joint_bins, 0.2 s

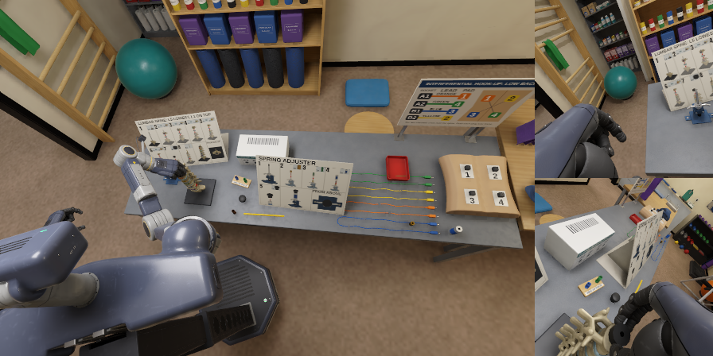R joints -44 57 40 48 -67 -114 112, 520 -76 277, 0 0 -100, -28 -96 0, 20, tips 14 29 124, 23 64 125, 5 63 125, -10 43 56, -22 42 51. L joints 105 73 -101 116 73 -39 15, 423 333 343, 17 -26 -95, -98 0 -17, 30, tips 15 -16 124, 15 -78 125, 7 -43 74, -10 -40 66, -21 -39 59. Torso joints 748. Base. Camera -120 -440 1305, 42 0 -91, -30 -94 -14

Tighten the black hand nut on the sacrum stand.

136 150 167 100 107 125 178 14 128 128 128 128 128 128 128 128 128 128 128 128 128 128 128 128 128 128 128 128 128 128 81 128 128 128 128 128 128 128 128 128 128 128 128 128 128 128 128 128 128 128
